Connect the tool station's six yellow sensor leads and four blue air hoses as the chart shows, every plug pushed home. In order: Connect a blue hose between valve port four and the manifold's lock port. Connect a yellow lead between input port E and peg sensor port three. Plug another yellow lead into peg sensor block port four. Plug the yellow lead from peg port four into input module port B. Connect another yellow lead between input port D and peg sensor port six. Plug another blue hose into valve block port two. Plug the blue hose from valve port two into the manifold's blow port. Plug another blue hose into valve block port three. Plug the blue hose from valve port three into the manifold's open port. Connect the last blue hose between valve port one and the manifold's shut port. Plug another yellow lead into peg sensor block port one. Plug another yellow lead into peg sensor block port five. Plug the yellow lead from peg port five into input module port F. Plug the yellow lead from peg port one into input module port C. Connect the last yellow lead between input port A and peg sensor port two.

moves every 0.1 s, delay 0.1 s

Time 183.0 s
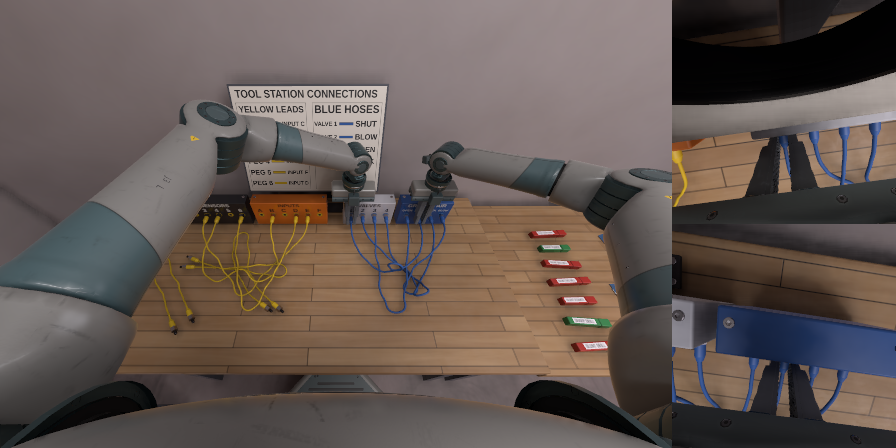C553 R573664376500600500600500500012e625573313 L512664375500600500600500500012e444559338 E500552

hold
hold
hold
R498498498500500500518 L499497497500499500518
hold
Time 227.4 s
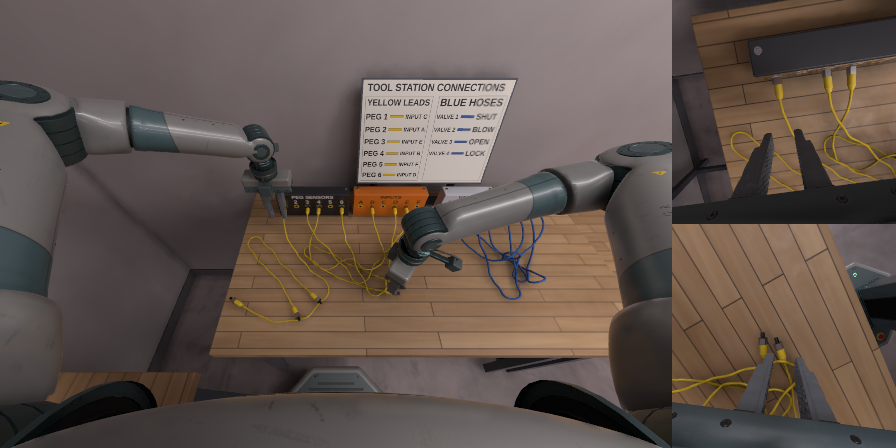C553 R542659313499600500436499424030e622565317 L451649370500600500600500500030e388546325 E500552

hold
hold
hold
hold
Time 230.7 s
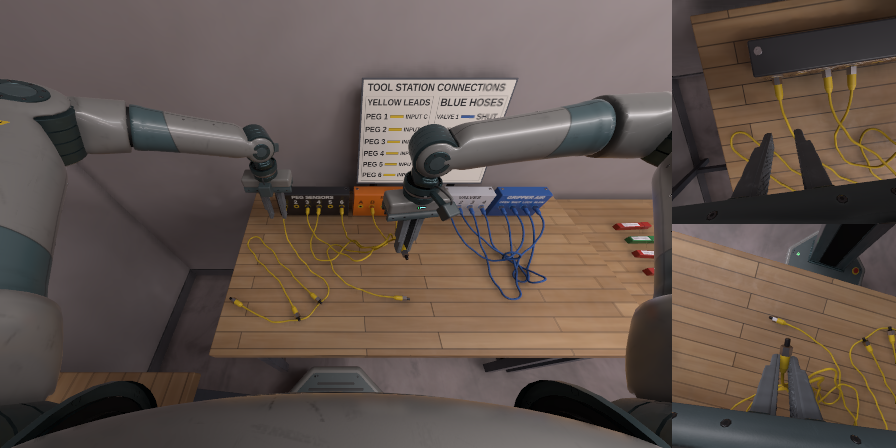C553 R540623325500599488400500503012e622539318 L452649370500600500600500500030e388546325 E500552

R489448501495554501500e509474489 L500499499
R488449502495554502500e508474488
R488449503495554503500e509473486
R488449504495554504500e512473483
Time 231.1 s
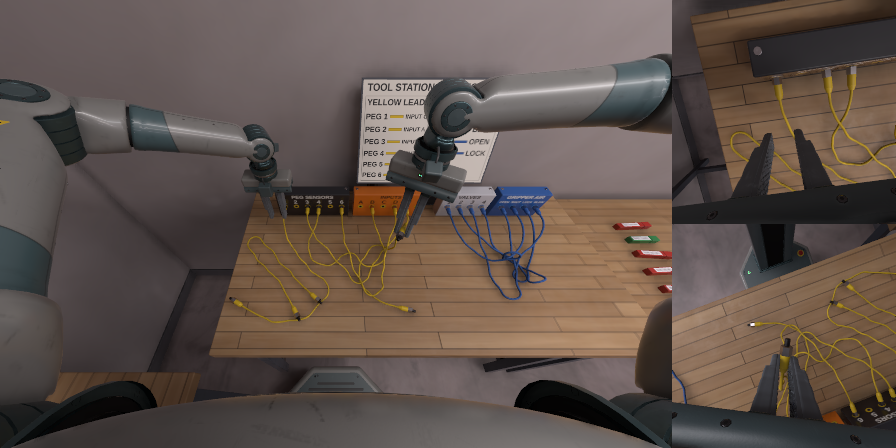C553 R536606326489598486421500562012e625530314 L452649370500600500600500500030e388546325 E500552

R488448504496555505500e511472481
R488448504497555505500e511471480
R489448505498555505500e509469479
R493446505499554506500e511468475
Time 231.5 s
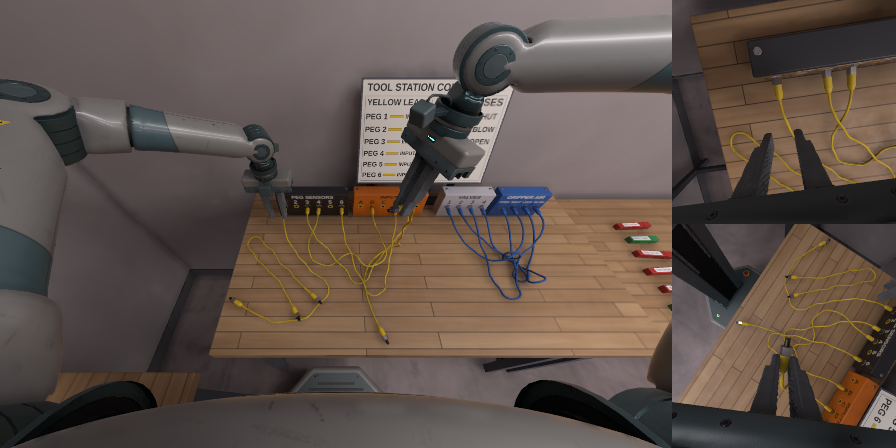C553 R532589328477597494474500596012e629519306 L451649370500600500600500500030e388546325 E500552

R500443504500554506500e513467470
R511439502501553507500e520469461
R524435500502551508500e526473452
R536432497503548509500e531479445
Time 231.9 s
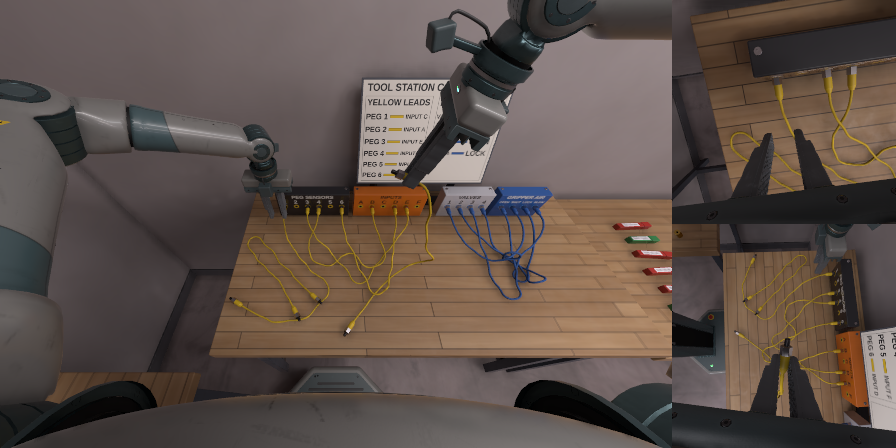C553 R535569330470595512535499594012e635508294 L452649370500600500600500500030e388546325 E500552

R545432495504543508500e532485442
R551433495505540507500e529491444
R553434495506539506500e524493448
R553434495507539505500e518492453
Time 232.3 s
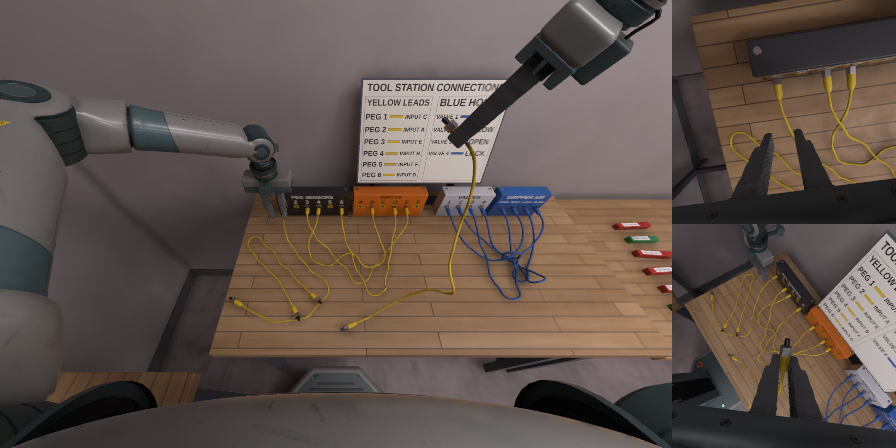C553 R551547329472591532575500566012e645504274 L451649370500600500600500500030e388546326 E500552

R554434494508538504500e512490458
R554435494508538503500e507488464
R555435493508538502500e503490476
R550441494508534501500e499489485
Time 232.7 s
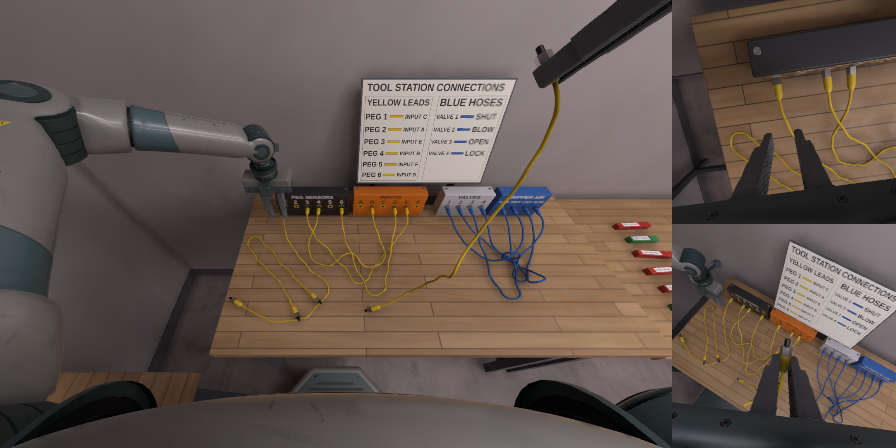C553 R569525327485586549596501528012e649501261 L451649370500600500600500500030e388546326 E500552

R542450494507529500500
R529465496505520499500
R516480497503512499500
R506491499501505499500
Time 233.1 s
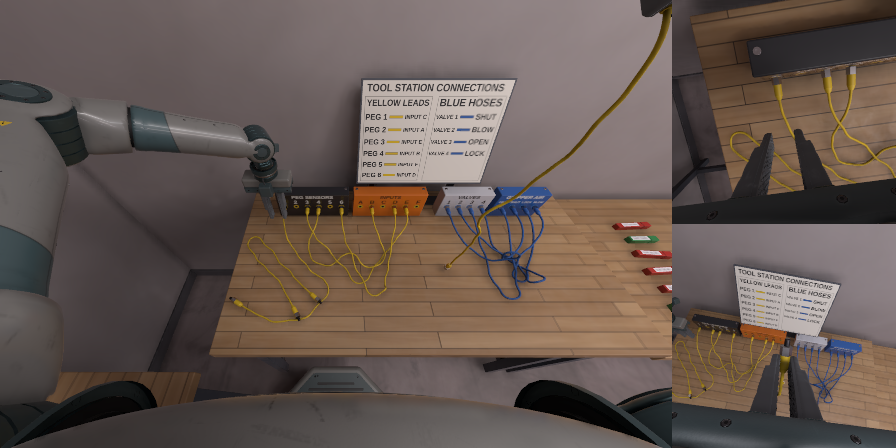C553 R581512326499582557600501502012e649499257 L451650370500600500600500500030e388546326 E500552

R501497499
hold
hold
hold
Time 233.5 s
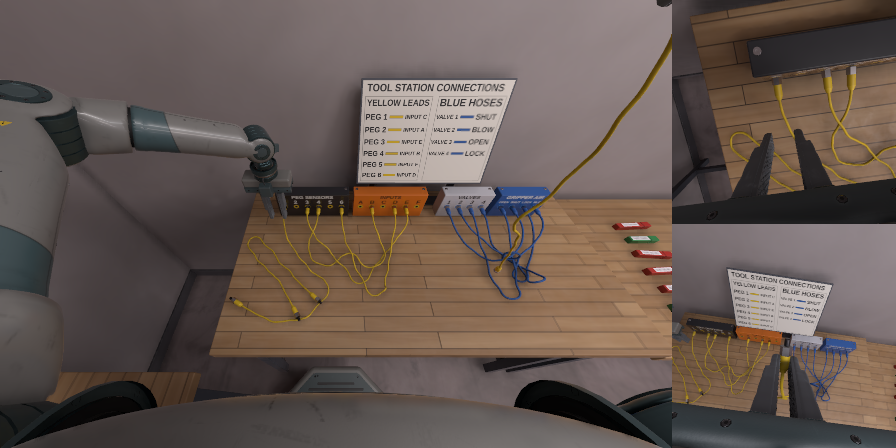C553 R581512326500582557600500500012e649498257 L451650370500600500600500500030e388546326 E500552

hold
R498499498
R497499498
hold
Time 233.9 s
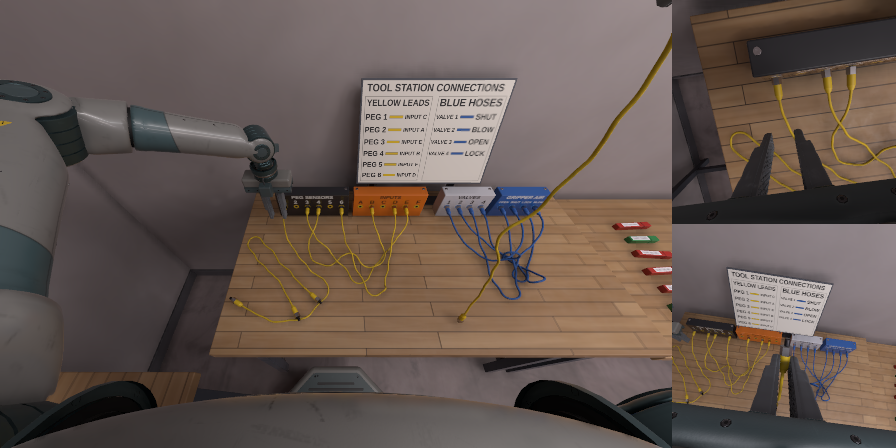C553 R581512326500582557600500500012e649498258 L451650370500600500600500500030e388546326 E500552

hold
hold
hold
hold
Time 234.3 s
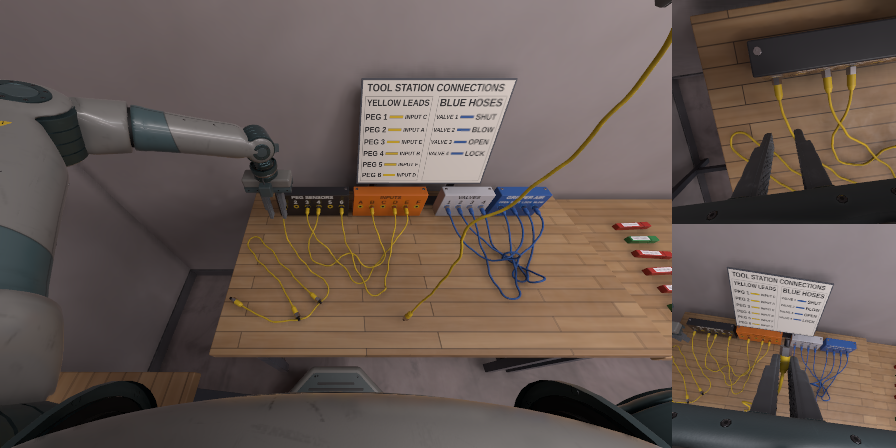C553 R581512326500582557600500500012e648498258 L451650370500600500600500500030e388546326 E500552

R491512496497500500500
R483527494493500500500
R472546491489500499500
R464559489486500500500e488494523
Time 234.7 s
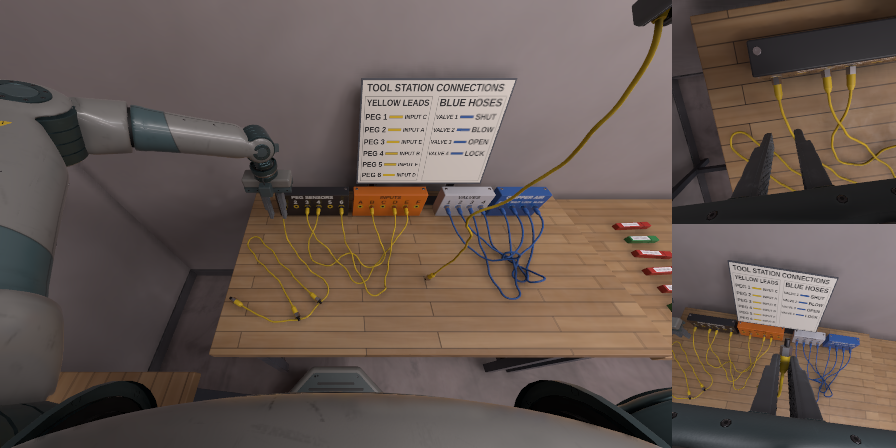C553 R577519325500585552600500500012e647498261 L451650370500600500600500500030e388546326 E500552

R458568487484500500500e484492528
R457571486482500501500e481493534
R456572485482499501500e478494540
R457572485482499501500e474496545
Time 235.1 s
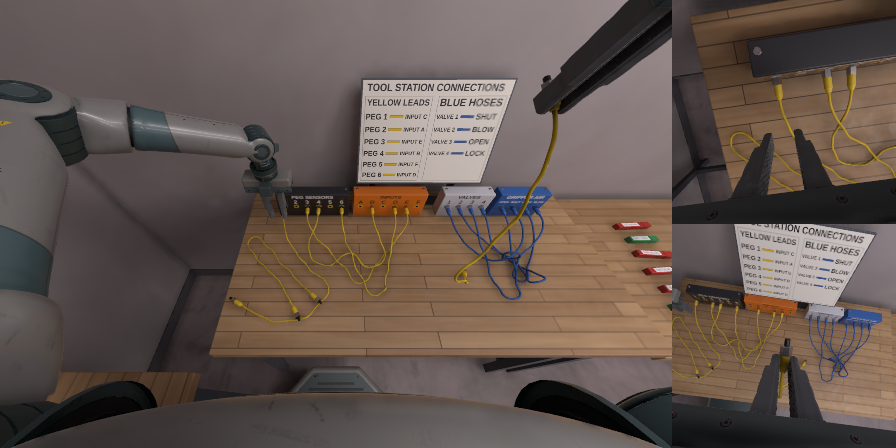C553 R563543321501594535600499500012e641494271 L451650370500600500600500500030e388546326 E500552

R456572487483500501500e470499551
R456572491483500501500e466503556
R456572497485500501500e462508560
R456571503486500501500e459514562
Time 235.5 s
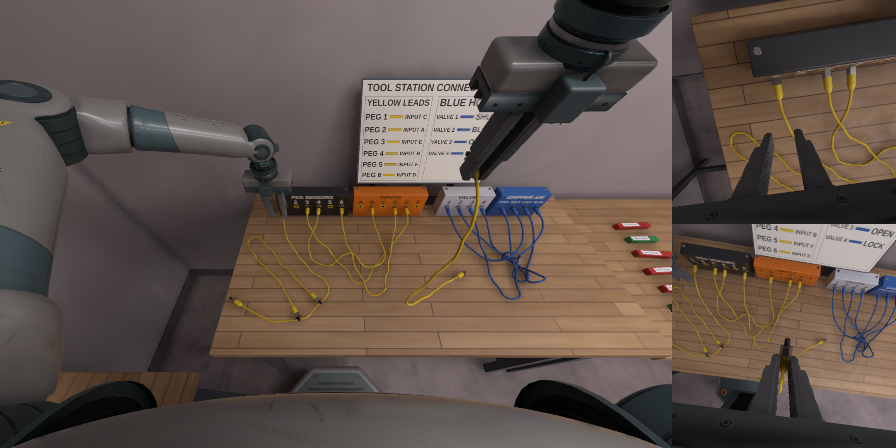C553 R549567318501599516600499500012e630494288 L451650370500600500600500500030e388546326 E500552

R457570510489500501500
R457568517491500501500
R458566524493500501500
R459564531495500501500e454535554
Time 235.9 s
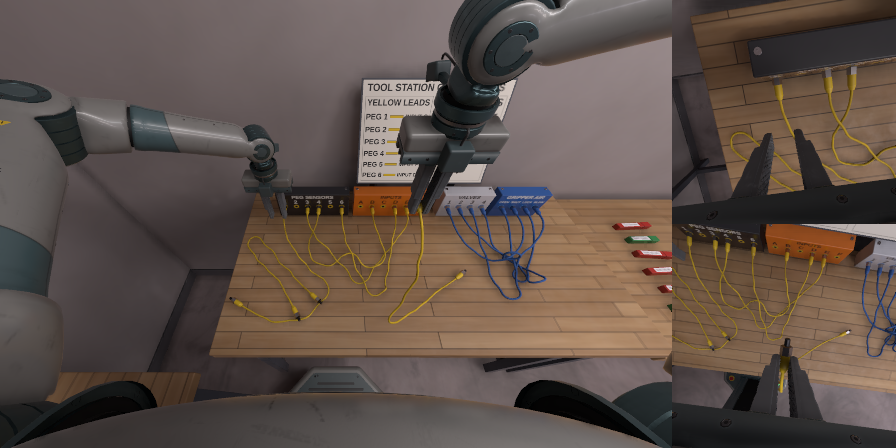C553 R535590323501600503600499500012e615501308 L452650370500600500600500500030e388546325 E500552

R461562537497499501500e454537548
R462560543
R463559547
R464557550
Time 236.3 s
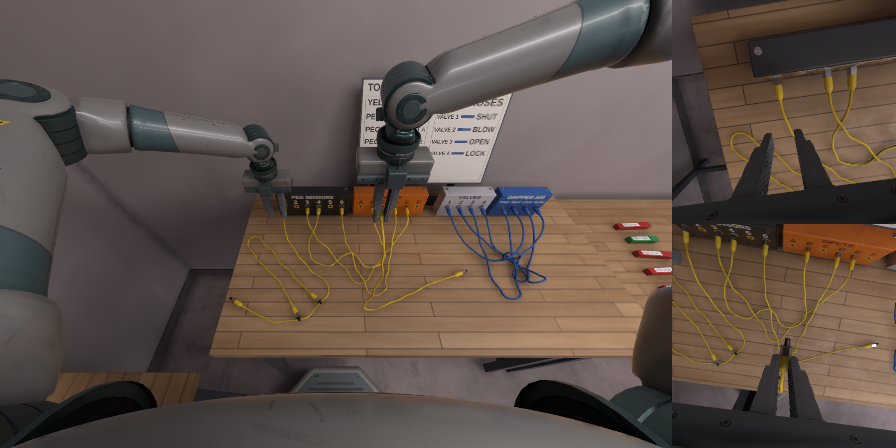C553 R522611336501600499600499501012e600513323 L452649370500600500600500500030e388546325 E500552

R465557551
R465556551e454545528
R465556551e453544524
R465556552
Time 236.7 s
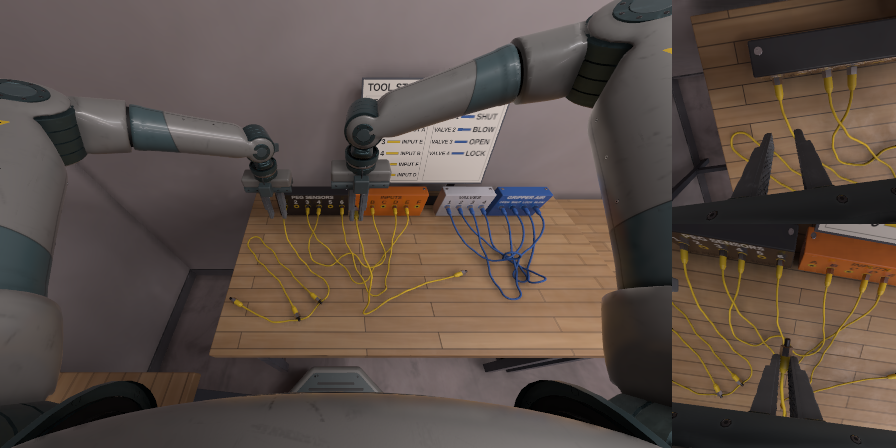C553 R510630352501600499600499501012e585528333 L452650370500600500600500500030e388546325 E500552

R465556552
R467556550
R473555545
R480553538e461549505
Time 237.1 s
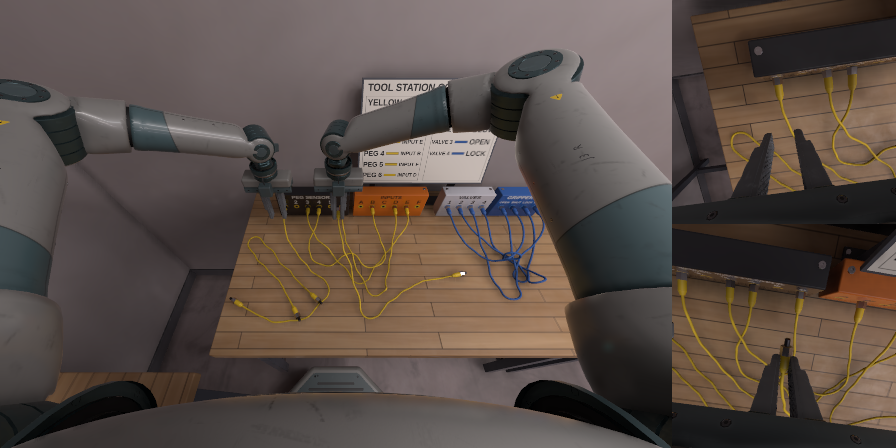C553 R499649369501600499600499501012e569545338 L452650370500600500600500500030e389546325 E500552

R489547529e470541502
R495539520
R499525512
hold
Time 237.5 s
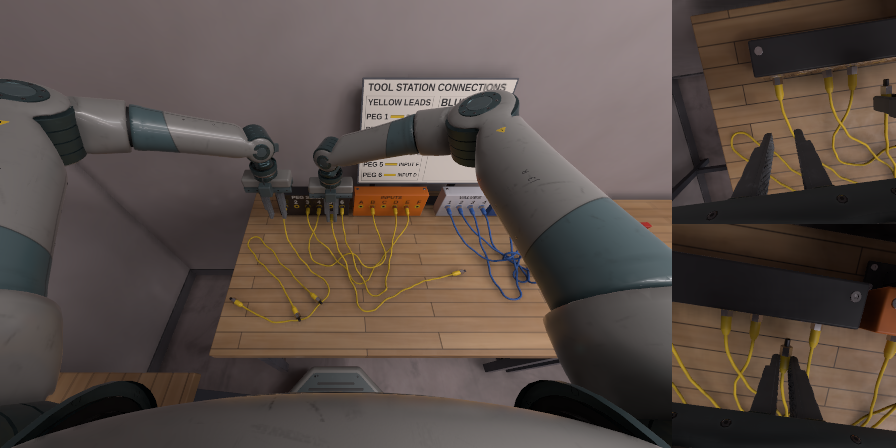C553 R495663376500600500600500501012e561557338 L452649370500600500600500500030e389545325 E500552

hold
hold
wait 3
R503499500
hold
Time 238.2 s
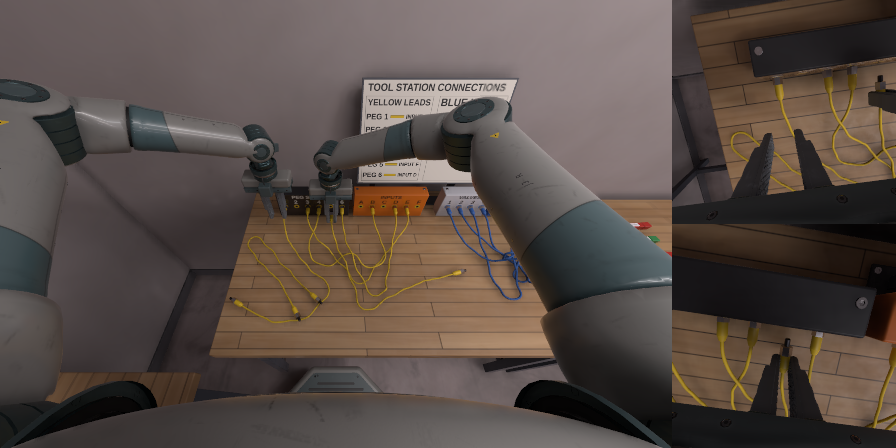C553 R495664377500600500600500501012e561558338 L452649370500600500600500500030e388546325 E500552

hold
hold
R501498500
R499498503500501500500
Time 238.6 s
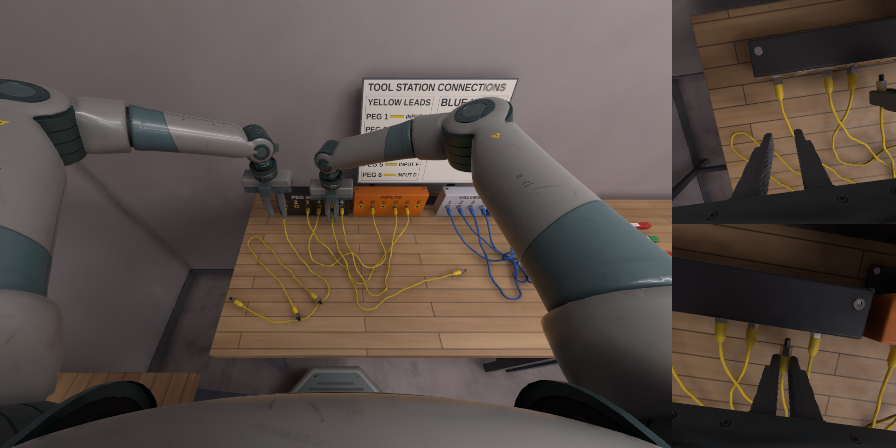C553 R496664378500600500600500501012e561558338 L452649370500600500600500500030e388546325 E500552

R496498508
R496499511
R498499514
R500499514
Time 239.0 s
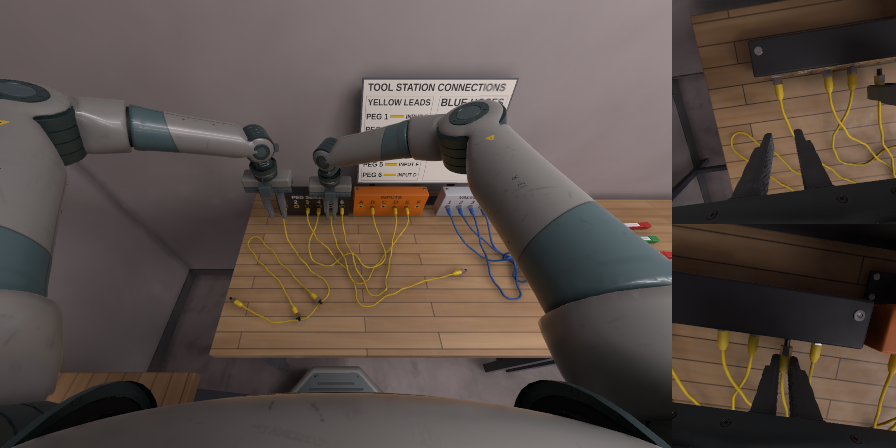C553 R495664381501600500600499500012e559559338 L452649370500600500600500500030e389546325 E500552

R501499515
R501499515
R502499516
R502499514
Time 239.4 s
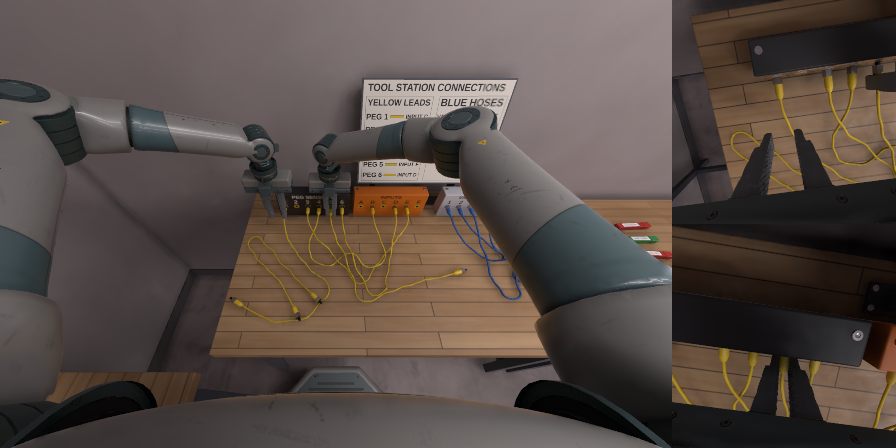C553 R494664385500600499600500500012e556562339 L452649370500600500600500500030e388546326 E500552

R502499511
R502500503
R502500498
R502499497
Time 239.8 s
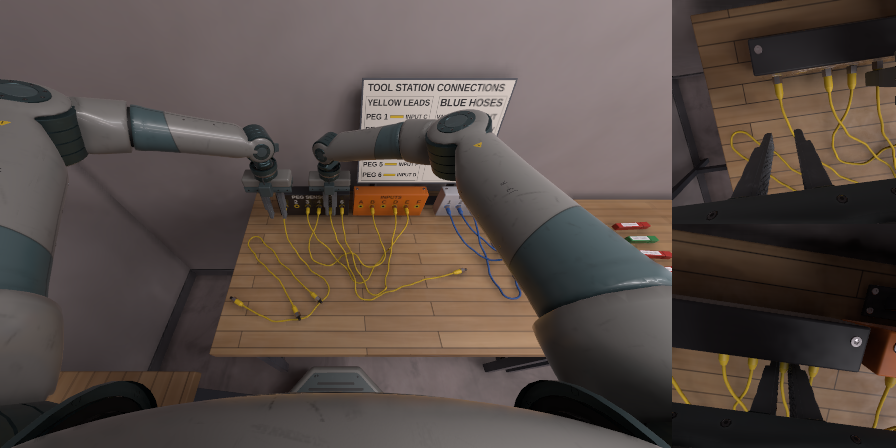C553 R494664386500600499600500500012e556562339 L452649370500600500600500500030e389546326 E500552

R502499497
hold
hold
R502499498500500500517
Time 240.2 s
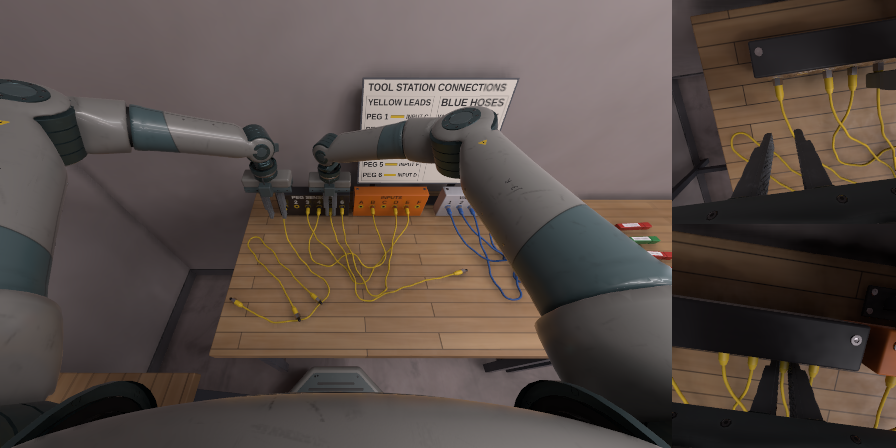C553 R494664385500600500600500500012e557561338 L452650370500600500600500500030e389546325 E500552

hold
hold
hold
R501497497
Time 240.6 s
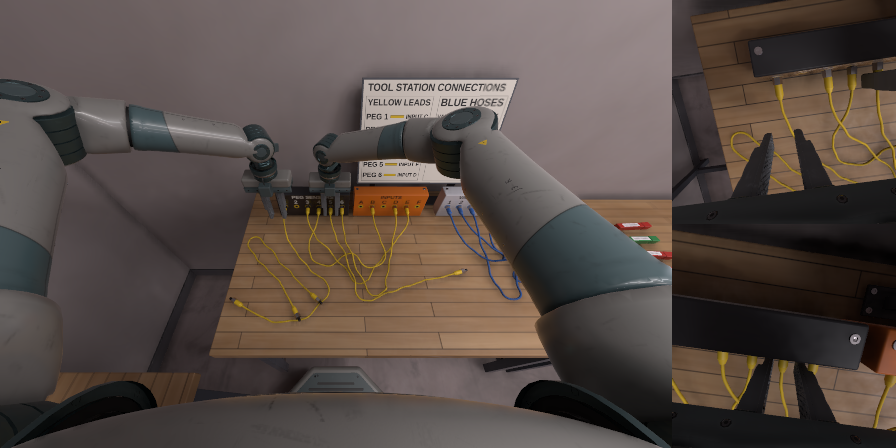C553 R495664385500600500600500500029e557561338 L452649370500600500600500500030e388545325 E500552

R502489488e504488501
R505479478500502500500
R519471466500507500500
R536470458500512500500
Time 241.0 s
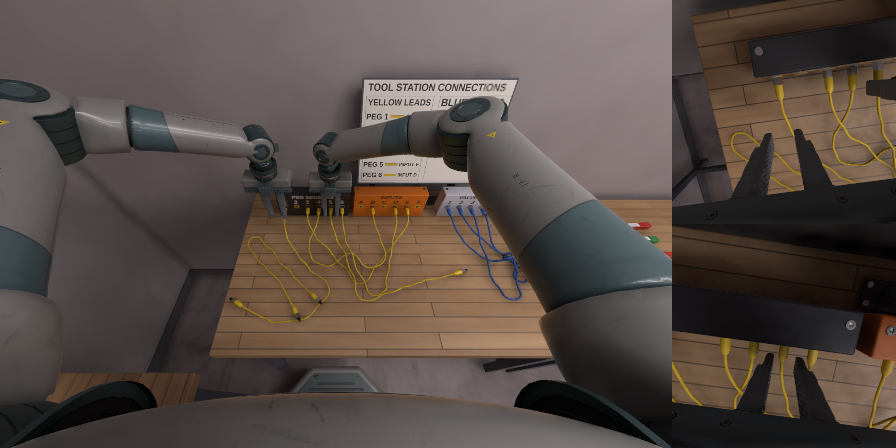C553 R496659379501600500600499498029e562554338 L452650370500600500600500500030e389546325 E500552

R555478458500518500500
R567489463499523500500e568478489
R575498467499526500500e569484485
R577501470499527501500e569487481
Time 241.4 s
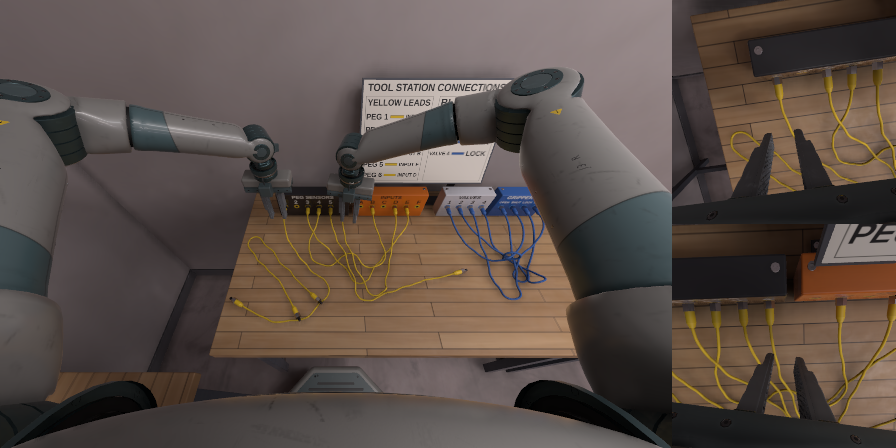C553 R516654367500600501597500474029e583545336 L452650370500600500600500500030e388546325 E500552

R578502470499528500500
R577501470499528500500e571501472
R577502469499528500500e574510466
R577502470499527500500e571510462
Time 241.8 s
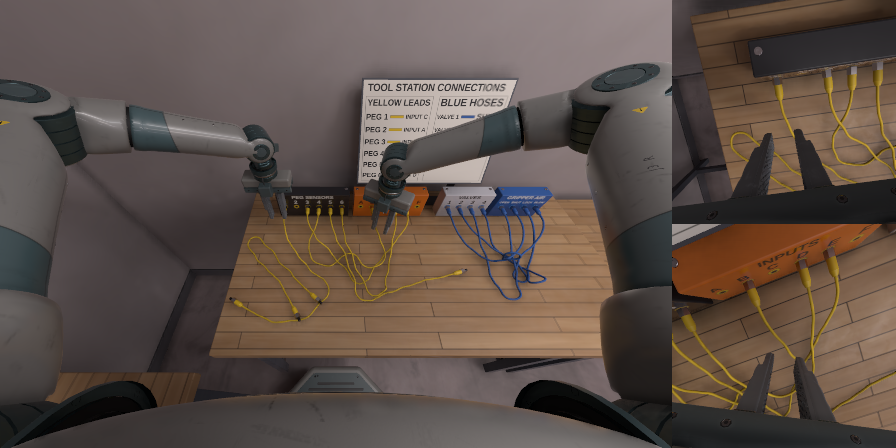C553 R541655358500600501583501445029e608543327 L452650370500600500600500500030e388546325 E500552

R577502470499527500500e568512457
R576502470499527500500e568515450
R576502470499527499500
R576502471500527499500
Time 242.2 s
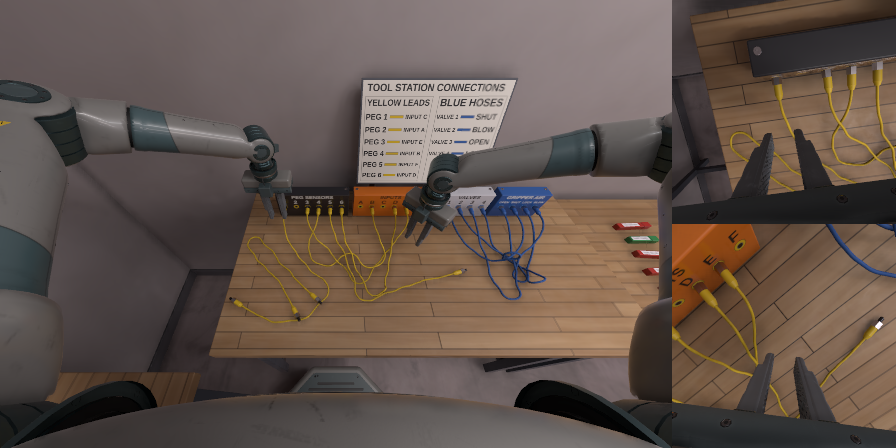C553 R567656348499600500562500422029e632547310 L451650370500600500600500500030e388546325 E500552

R575502471500527499500
R572502472500526499500
R561501476500522500500e538511447
R548501481500517500500e527510458
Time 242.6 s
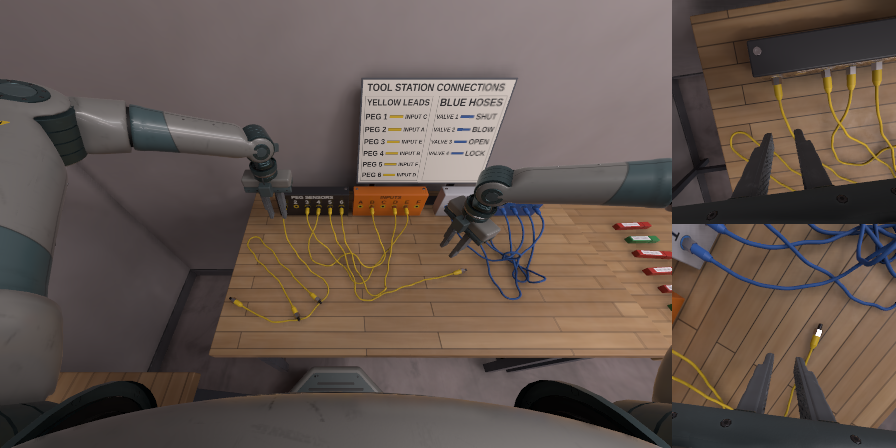C553 R591657340500600500536500407029e649550290 L451649370500600500600500500030e388546325 E500552

R529500488e515507475
R514500493499505499500e506502491
Re500501501
hold
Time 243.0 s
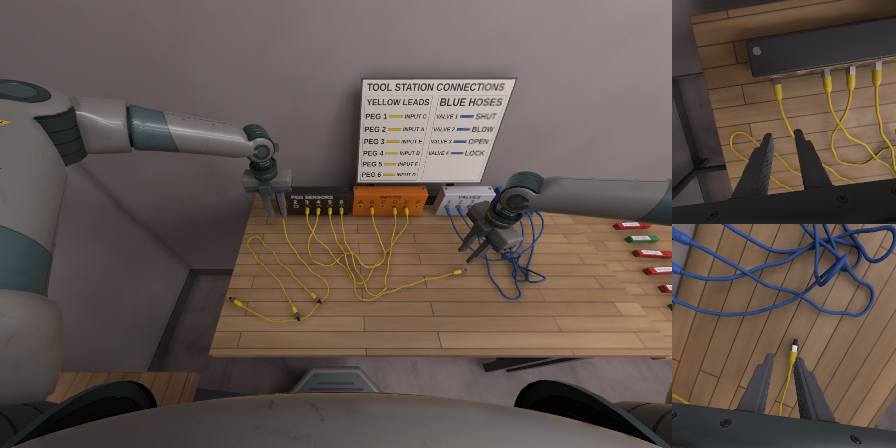C553 R599657337500600500528500404029e653551283 L451649370500600500600500500030e388546325 E500552

hold
R499498499
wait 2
R497498499
hold
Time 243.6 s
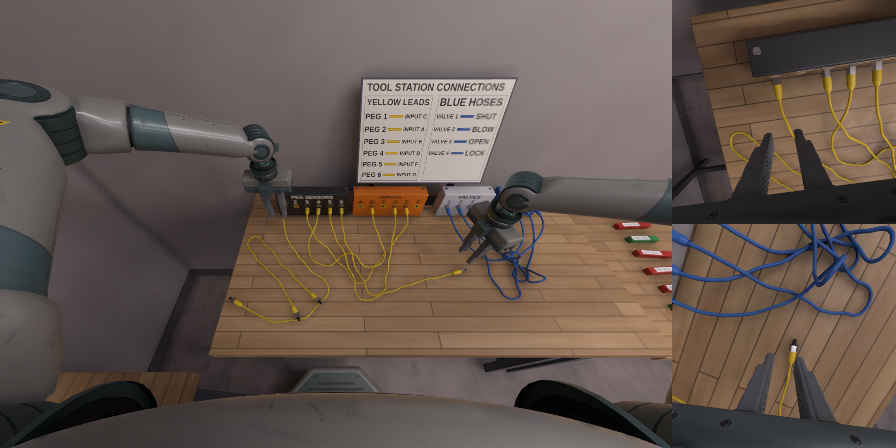C553 R599657337500600500528500404029e653551284 L451649370500600500600500500030e388546325 E500552

hold
hold
hold
R496511492501501500500
R494524486
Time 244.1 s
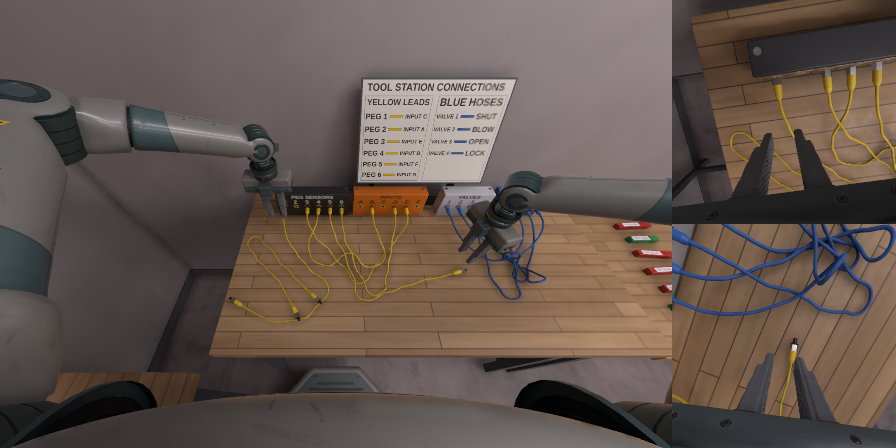C553 R598657337500600500528500404029e653552284 L451649370500600500600500500030e388546325 E500552

R493536483
R494540485500501500500
R496538490
R498532494
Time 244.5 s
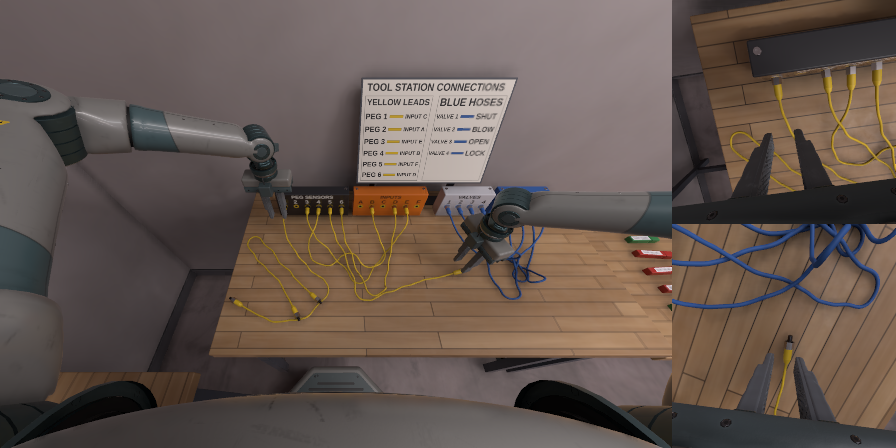C553 R596669332500600500526500404029e652558286 L451649370500600500600500500030e388546325 E500552

R499520497
hold
hold
hold
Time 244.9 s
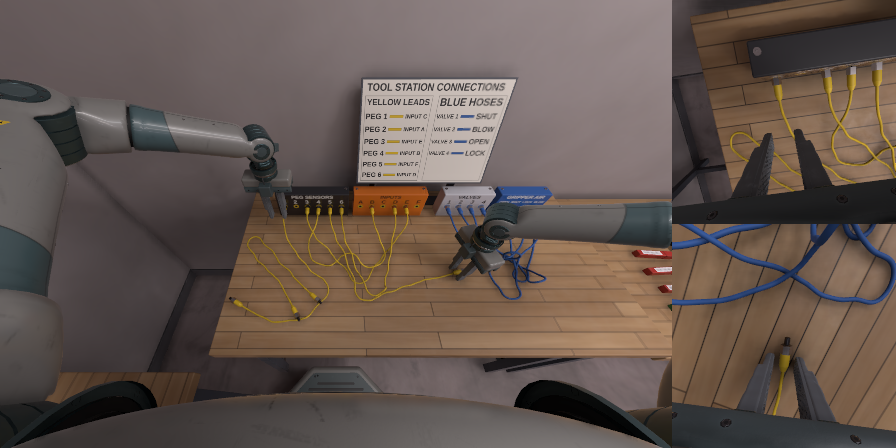C553 R596675331500600500526500403029e651560286 L451649370500600500600500500030e388546325 E500552

hold
R499499499500500500471
hold
hold
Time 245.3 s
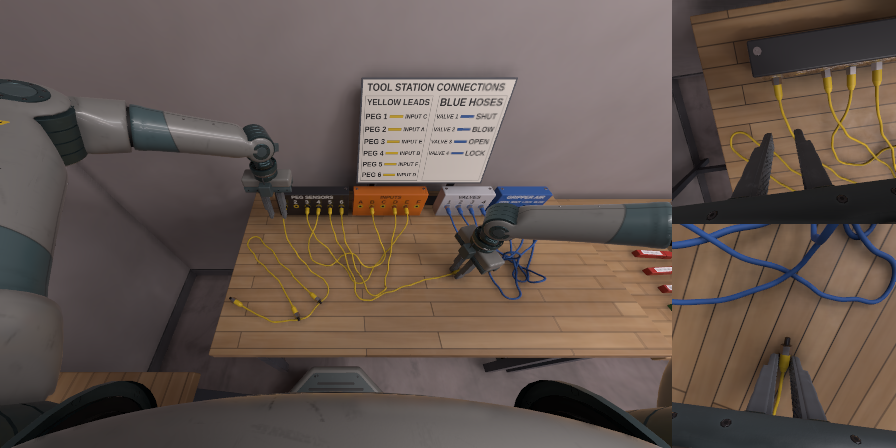C553 R596676331500600500526500403012e651560287 L451649370500600500600500500030e388546325 E500552

hold
R499492499e499493503
R499478499
R499460501500498500500
R498443503500496500500
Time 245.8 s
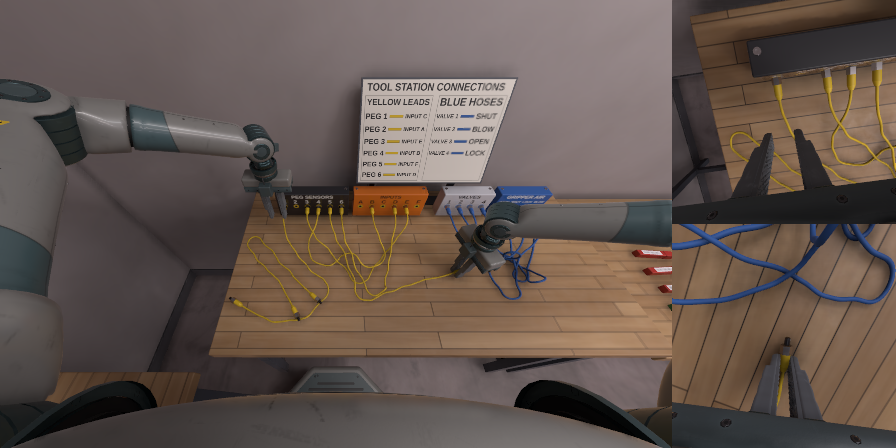C553 R596672331500600500526500403012e652557285 L451649370500600500600500500030e388546325 E500552

R494434509500487500500
R488432518500475500500e496471506
R482440530500463499500e487471522
R477453539499455499500e477475536
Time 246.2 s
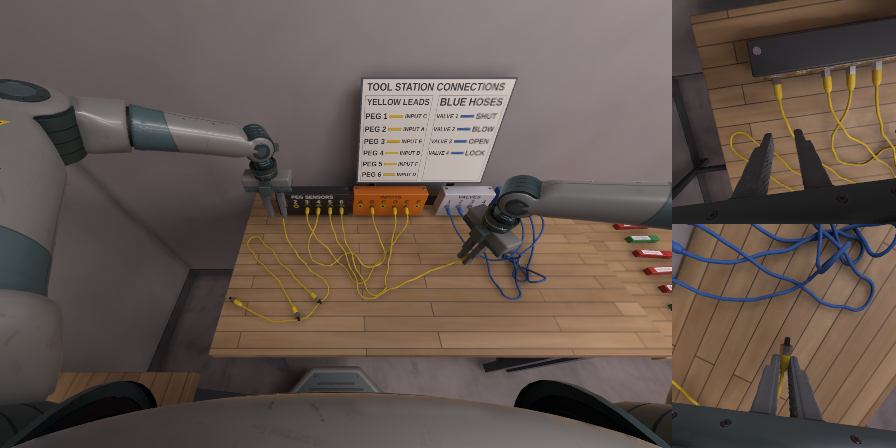C553 R594651336499600501543501410012e652548285 L451649370500600500600500500030e388545326 E500552

R472467546499451499500e471481543
R470480551500449500500e466489547
R469487555501448500500e462493548
R468491556501448500500
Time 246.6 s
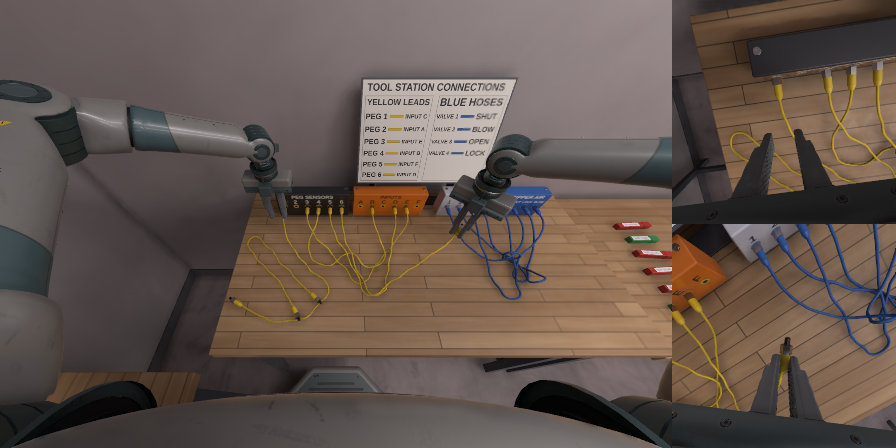C553 R585640351500600499585500447012e642543299 L451650370500600500600500500030e388545325 E500552

R471506554501454500500
R478526549501465500500
R485544540502478500500
R493553530e473531524
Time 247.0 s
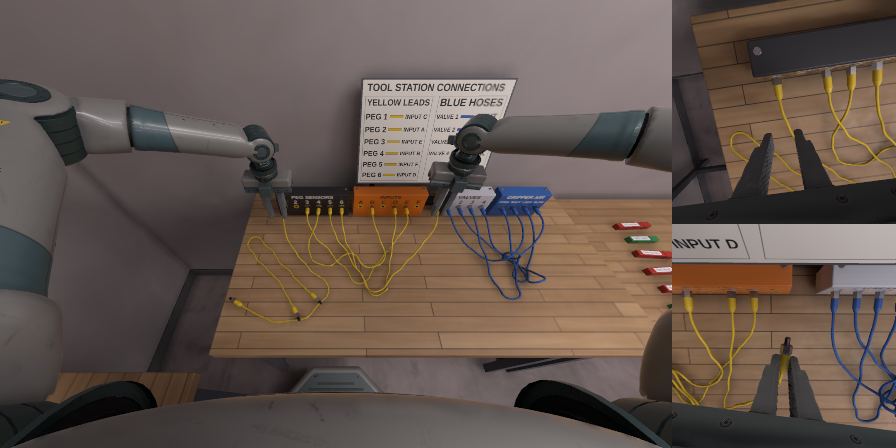C553 R577644369500600499600500494012e630547313 L452650370500600500600500500030e388546325 E500552

R498551521e478528518
R501544514
R501531509
R500517504
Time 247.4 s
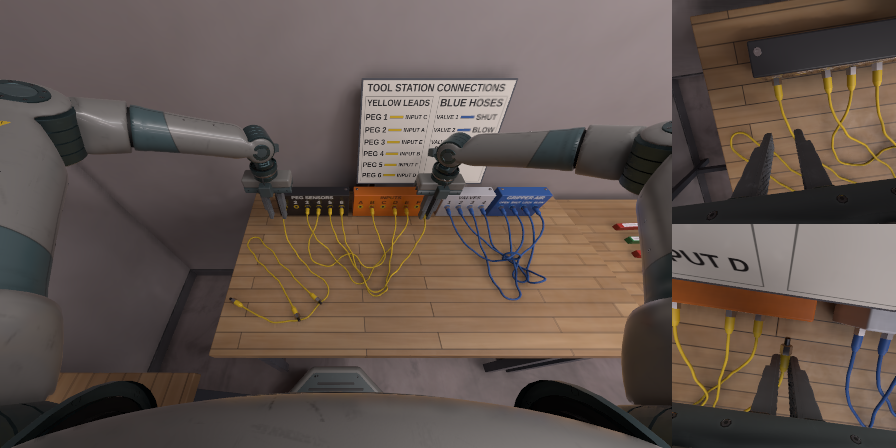C553 R575661377500600500600500500012e623556317 L451650370500600500600500500030e388546325 E500552

hold
R500501499
hold
hold
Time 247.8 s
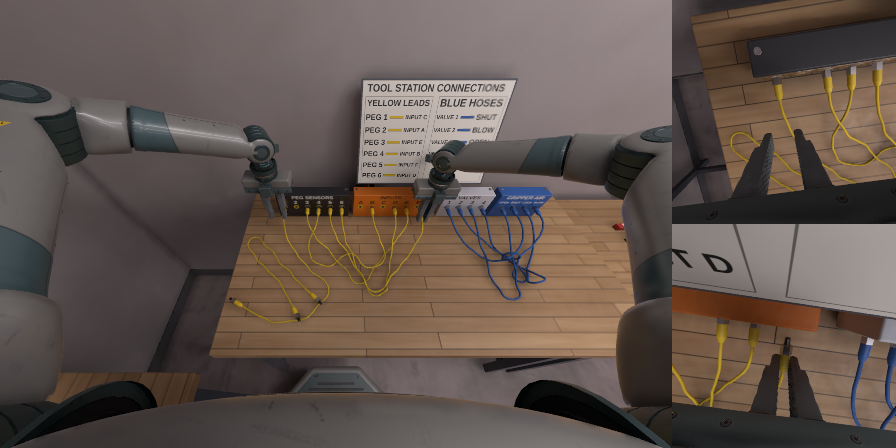C553 R575664378500600501600500500012e623557318 L451650370500600500600500500030e388546325 E500552

hold
hold
R500499499
R501500499
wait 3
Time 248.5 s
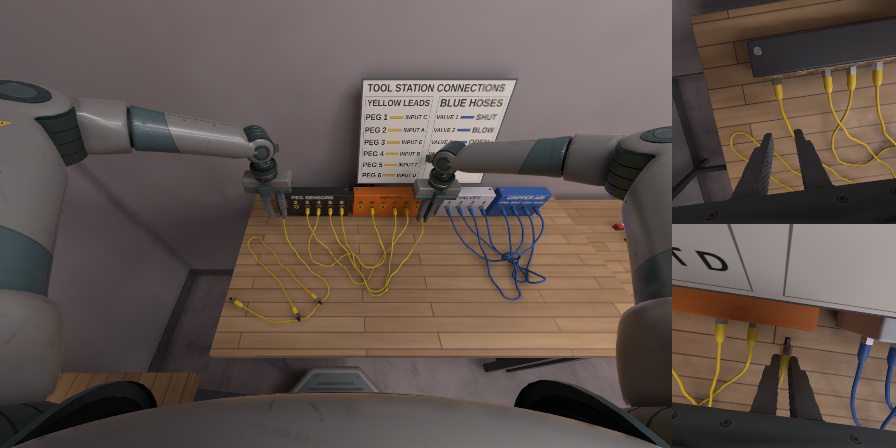C553 R576664378500600501600500500012e623557317 L451650370500600500600500500030e388546325 E500552

R497499503499499500500
R494499507
R494499511
R496499513
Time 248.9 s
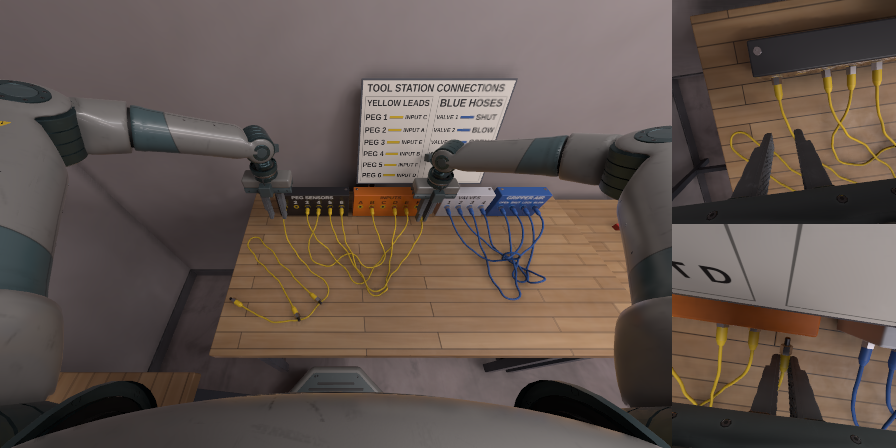C553 R575665380500600500600500501012e621558319 L451650370500600500600500500030e388546325 E500552

R498499514
R499499515500500500500
R500498515
R500499516
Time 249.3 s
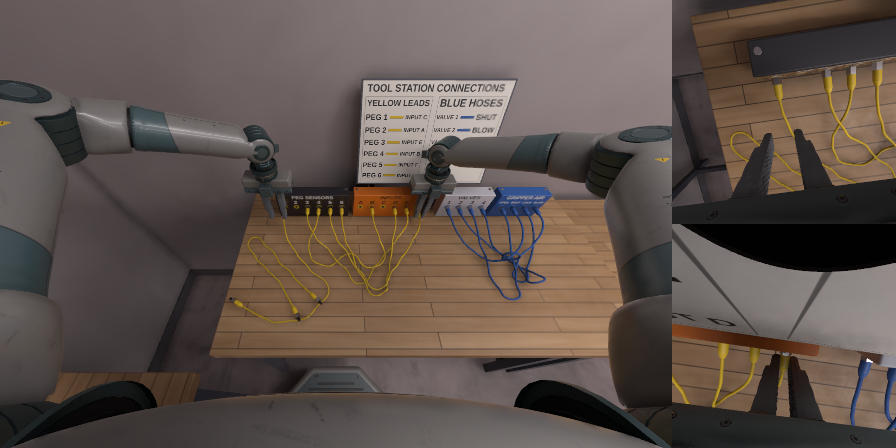C553 R574665384500600499600500501012e617560322 L452650370500600500600500500030e388546326 E500552

R500499514
R500499512
R500499503
R500499498
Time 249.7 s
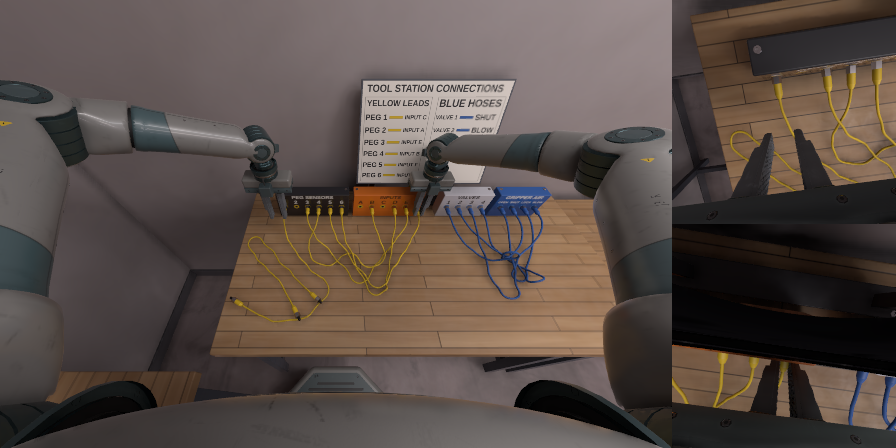C553 R574665386500600497600500501012e616561323 L452650370500600500600500500030e388546326 E500552

R500499497
hold
R499499497
hold
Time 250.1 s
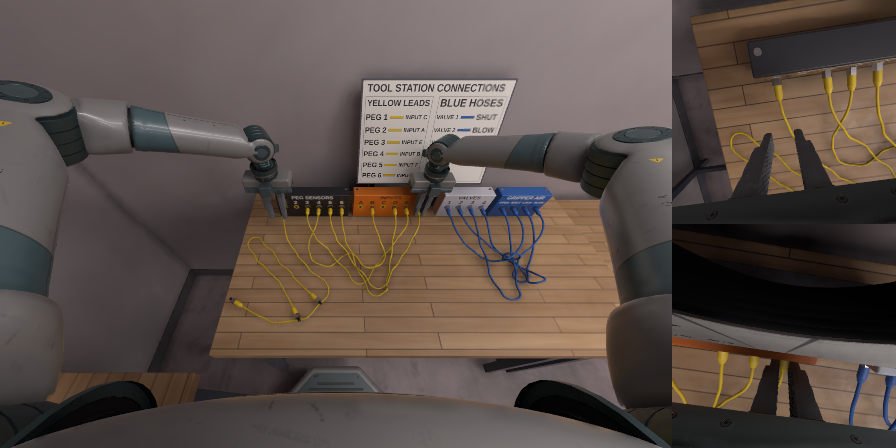C553 R574665385500600499600500500012e617560321 L451650370500600500600500500030e388546325 E500552

hold
R499499498500500500518
hold
hold
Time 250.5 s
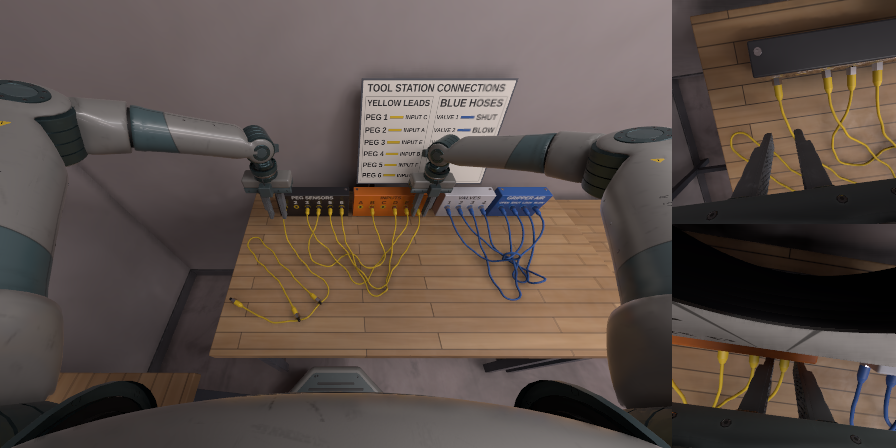C553 R574665385500600500600500500030e617560321 L451650370500600500600500500030e388546325 E500552

hold
R500497497
R500487488e506491497 L499500497500499500500
R500476478e514482492 L497500492500497500500
R500468470e520478487 L489502473500487500500
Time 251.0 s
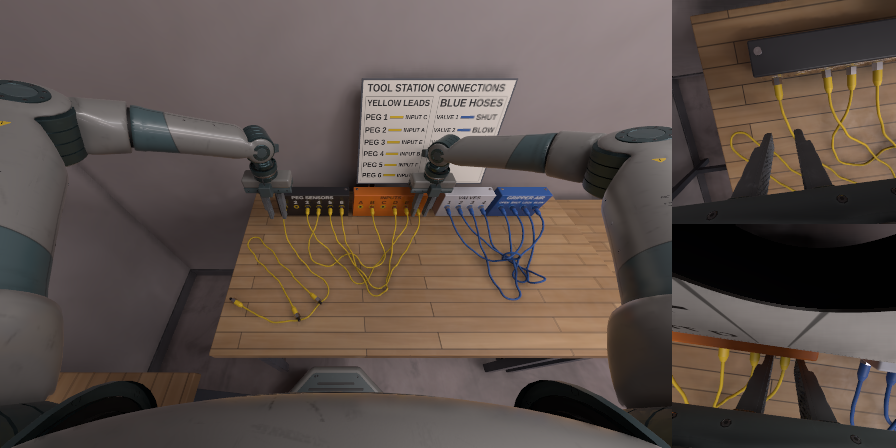C553 R574662383500600500600500500030e620556319 L451650369500600500600500501030e388546324 E500552

R500467468e521479486 L480504453500476500500
R500474474500500500500e514483489 L472507434500466500500
R499483482e508492494 L468509425500461500500
R499491489e504497497 L467510421500459500500
